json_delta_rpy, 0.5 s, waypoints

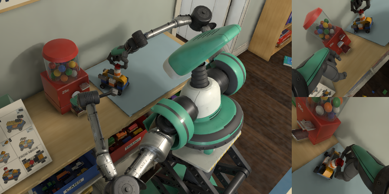R 532 15 151, 0 0 -100, 97 25 0, 16, tips 17 24 108, 18 65 108, 6 45 63, -10 43 56, -22 42 51. L 394 333 178, 0 0 -100, -93 38 0, 29, tips 15 -17 124, 15 -77 125, 6 -44 74, -10 -41 66, -22 -39 60. Base. Camera -280 829 1140, 42 -55 -72, -75 -66 6

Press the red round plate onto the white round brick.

{"right": {"position": {"x": 0.9, "y": 3.0, "z": -3.8}, "rotation": {"roll": -0.6, "pitch": 3.9, "yaw": 2.0}, "grip": 0.01, "thumb": {"thumb_x": -0.1, "thumb_y": 6.9, "thumb_z": -3.8}, "index": {"index_x": 1.5, "index_y": -10.0, "index_z": -4.5}, "middle": {"middle_x": 0.0, "middle_y": -0.8, "middle_z": 0.5}, "ring": {"ring_x": -0.3, "ring_y": -0.6, "ring_z": 0.2}, "little": {"little_x": 0.5, "little_y": -0.4, "little_z": 0.2}}, "left": {"position": {"x": 0.1, "y": 0.4, "z": -0.4}, "thumb": {"thumb_x": 0.1, "thumb_y": -0.1, "thumb_z": 0.0}, "index": {"index_x": 0.0, "index_y": 0.7, "index_z": 0.0}, "middle": {"middle_x": 0.5, "middle_y": 0.6, "middle_z": 0.5}, "ring": {"ring_x": 0.0, "ring_y": 0.0, "ring_z": 0.1}, "little": {"little_x": 0.6, "little_y": -0.3, "little_z": -0.4}}, "base": {"forward": 0.0, "left": -0.1, "turn_left": 0.0}}
